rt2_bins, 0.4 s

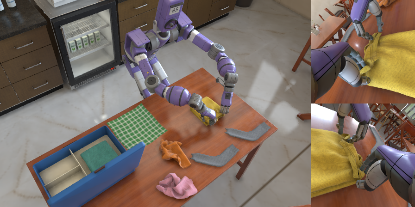R 719 -90 40, 0 0 -100, 68 74 0, 27, tips 15 26 124, 21 68 125, 4 67 126, -13 68 122. L 709 54 40, 0 0 -100, -67 74 -1, 27, tips 15 -26 125, 21 -67 125, 4 -67 125, -13 -68 121. Base. Camera 1343 -1045 1486, -49 41 -77, 61 79 3

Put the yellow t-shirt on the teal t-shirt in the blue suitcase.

0 129 127 135 128 128 128 184 128 128 128 128 128 128 128 128 128 128 128 128 129 129 135 128 128 128 186 128 128 128 128 128 128 128 128 128 128 128 128 128 128 128
